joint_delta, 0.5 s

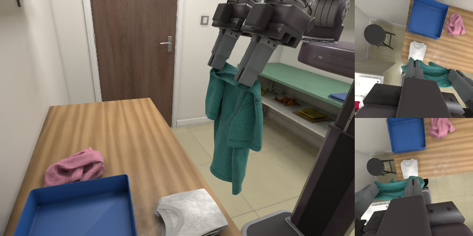R joints -19 44 1 80 -10 37 27, 601 -26 1221, 34 1 -94, -2 -100 -2, 5. L joints -11 35 17 74 -4 35 13, 609 89 1221, 35 -3 -94, -2 -100 2, 4. Torso joints 931. Base. Camera 876 396 1326, -36 -82 -45, -93 38 5

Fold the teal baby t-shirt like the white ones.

R500499499499499503499502 L501499498498501505498501 T499 B500500500
